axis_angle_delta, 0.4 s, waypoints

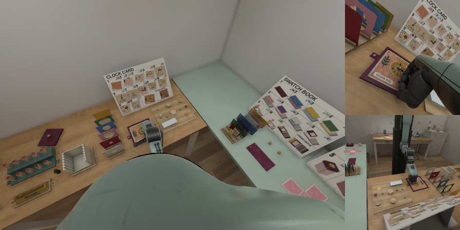R 526 14 4, 4 0 -100, 100 8 4, 0, tips 22 42 128, 25 65 131, 8 54 78, -13 50 69. Base. Camera 98 -21 832, 53 -17 -83, -30 -96 0

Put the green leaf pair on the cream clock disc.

position: 0.0 0.0 -0.3; thumb: 0.0 0.1 0.0; index: 0.0 -0.1 0.0; middle: 0.0 0.0 0.0; ring: 0.0 0.0 0.1
